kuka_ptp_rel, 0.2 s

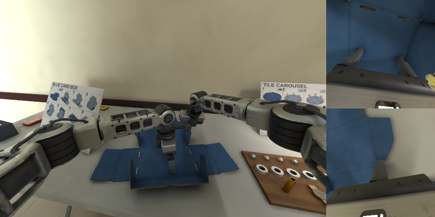R joints 94 15 -105 47 -81 63 -151, 662 -130 42, 31 11 -94, 6 -99 -10, 0. L joints 83 8 -86 73 86 -83 -22, 488 -33 16, 1 -13 -99, -100 -6 0, 95. Torso joints 243. Base. Camera 131 0 410, 91 -1 -42, -1 -100 0

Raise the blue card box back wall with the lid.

R: PTP_REL {A1 2.44, A2 3.13, A3 -0.32, A4 6.66, A5 -0.77, A6 0.46, A7 3.72}
L: GRIP(95.8)
